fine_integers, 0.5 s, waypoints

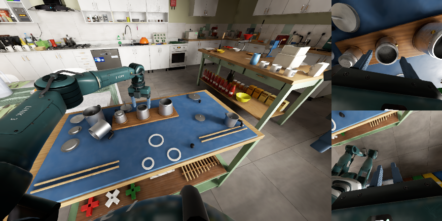R 331 -317 1093, -1 1 -100, 44 -90 -1, 25. L 613 257 924, 0 1 -100, 3 -100 -1, 77. Base. Head 11 39. Camera 114 16 1313, 77 15 -62, 19 -98 0
33089,-31717,109339,-30502,-6988,69,2466,61313,25698,92425,-31306,-472,43,7737,0,0,0,1878,6725

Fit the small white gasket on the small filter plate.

33075,-31722,109345,-30503,-6987,65,2466,55687,23590,94684,-31307,-612,4,3519,-5,2,-3,1878,6725
